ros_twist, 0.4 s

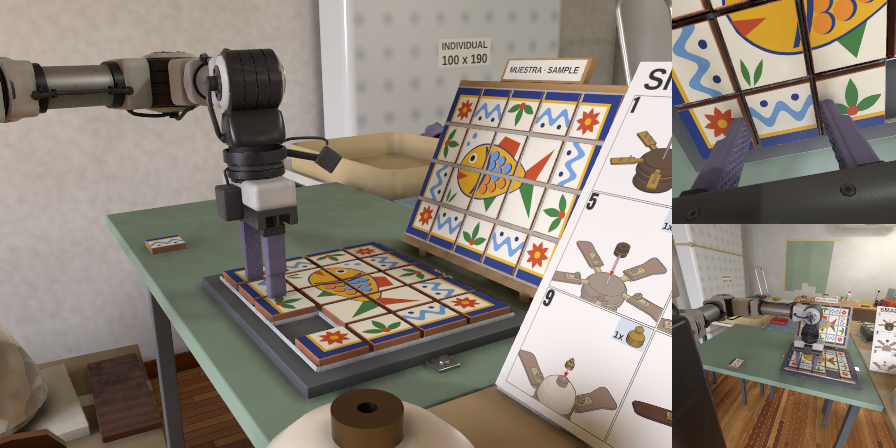R 534 -326 34, 0 -1 -100, -18 -98 1, 60. Base. Camera 181 -928 285, 59 77 -26, 79 -62 -4

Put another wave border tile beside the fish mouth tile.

twist: {linear: {x: -0.001, y: 0.001, z: 0.028}, angular: {x: 0.00, y: 0.00, z: 0.00}}
gripper: {position: 0.060}
cmd_vel: {linear: {x: 0.000, y: 0.000}, angular: {z: 0.000}}
